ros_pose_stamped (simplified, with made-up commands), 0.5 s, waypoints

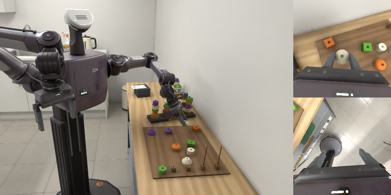R 332 -294 318, 0 0 -100, 0 -100 0, 110. L 483 393 83, 54 20 -82, 35 -94 0, 44. Base. Camera 993 -640 702, -57 73 -38, 78 62 3
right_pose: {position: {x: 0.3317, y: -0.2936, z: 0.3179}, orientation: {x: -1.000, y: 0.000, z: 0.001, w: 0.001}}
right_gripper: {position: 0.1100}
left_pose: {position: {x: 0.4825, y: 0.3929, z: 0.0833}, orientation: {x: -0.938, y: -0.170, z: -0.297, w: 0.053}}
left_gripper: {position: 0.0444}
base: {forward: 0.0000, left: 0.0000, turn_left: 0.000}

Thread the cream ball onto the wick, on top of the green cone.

right_pose: {position: {x: 0.3314, y: -0.2929, z: 0.3181}, orientation: {x: -1.000, y: 0.000, z: 0.001, w: 0.001}}
left_pose: {position: {x: 0.4485, y: 0.4676, z: 0.1733}, orientation: {x: -0.925, y: -0.230, z: -0.294, w: 0.071}}
left_gripper: {position: 0.0351}
base: {forward: -0.0003, left: 0.0003, turn_left: 0.000}
